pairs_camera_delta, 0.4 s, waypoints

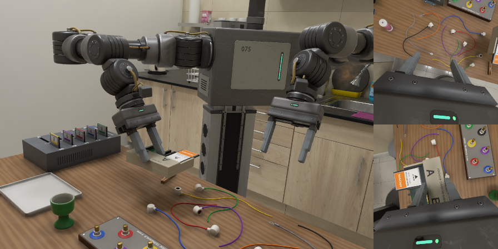R -83 72 778, 41 91 -10, -61 19 -77, 44. L 218 62 727, -35 92 -15, -79 -21 57, 77. Camera 414, 5 -96 -28

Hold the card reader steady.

R: position x=+136 y=+29 z=-79 rotation rx=-0.1 ry=+0.0 rz=-0.2 grip=-10 | L: position x=+0 y=+0 z=+0
